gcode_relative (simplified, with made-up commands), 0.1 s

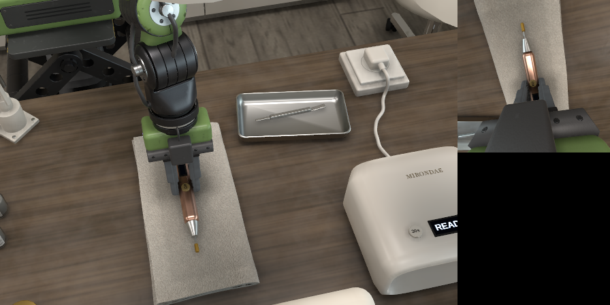R 169 -454 33, 0 -21 -98, -100 1 0, 22. Camera 142 -955 782, 11 58 -80, 98 -21 -1

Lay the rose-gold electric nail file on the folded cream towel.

G91 G1 X0.0 Y0.0 Z0.0 A0.0 B0.0 C0.0 S45.1
